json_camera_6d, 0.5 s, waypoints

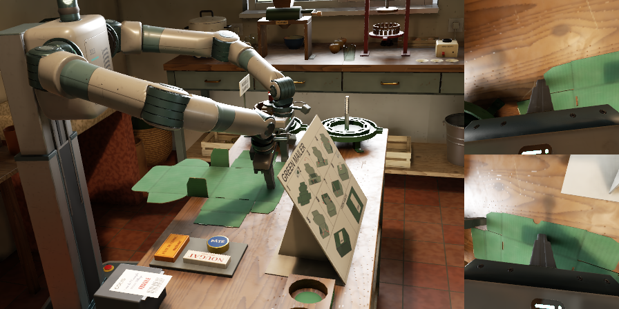R 124 96 1631, 17 70 69, -24 71 -66, 0. L 189 14 1824, 8 91 40, -34 40 -85, 0. Base. Camera 747, -7 -92 -39
{"right": {"position": [0.124, 0.096, 1.631], "rotation": [0.955, 0.051, -0.292, -0.241, 0.707, -0.664], "gripper": 0.000}, "left": {"position": [0.189, 0.014, 1.824], "rotation": [0.936, 0.074, -0.345, -0.345, 0.400, -0.849], "gripper": 0.000}, "base": [0.000, 0.000, 0.000]}

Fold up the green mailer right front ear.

{"right": {"position": [0.125, 0.101, 1.635], "rotation": [0.955, 0.054, -0.290, -0.241, 0.708, -0.664], "gripper": 0.000}, "left": {"position": [0.182, 0.005, 1.812], "rotation": [0.890, -0.206, -0.407, -0.329, 0.327, -0.886], "gripper": 0.000}, "base": [0.000, 0.000, -0.001]}
